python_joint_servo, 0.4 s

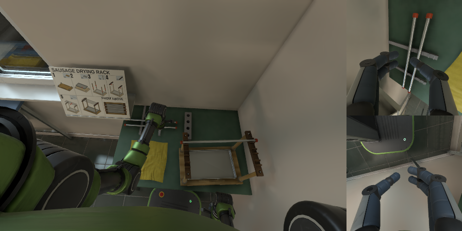R joints 0 -30 78 0 -84 0, 105 -220 750, 7 0 -100, 100 0 7, 16, tips 0 -18 145, 12 16 146, -12 16 146. L joints -7 4 86 2 -96 16, 552 185 944, 55 9 -83, -82 -13 -56, 24, tips 0 21 145, 12 -20 147, -12 -20 146. Torso joints 836. Base. Camera 97 13 1825, 49 10 -86, 20 -98 0
right.servo_j([-0.004, -0.517, 1.363, 0.004, -1.473, 0.002])
right.gripper.move(0.016)
right.move_thumb(0.000, -0.018, 0.145)
right.move_index(0.012, 0.016, 0.146)
right.move_middle(-0.012, 0.016, 0.146)
left.servo_j([-0.115, 0.075, 1.496, 0.026, -1.668, 0.281])
left.gripper.move(0.024)
left.move_thumb(0.000, 0.021, 0.145)
left.move_index(0.012, -0.020, 0.147)
left.move_middle(-0.012, -0.020, 0.146)
torso.move(0.836)
base.move(0.000, 0.000, 0.000)

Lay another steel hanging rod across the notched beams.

right.move_index(0.012, 0.015, 0.146)
right.move_middle(-0.012, 0.015, 0.146)
left.servo_j([0.091, 0.147, 1.201, 0.007, -1.526, 0.041])
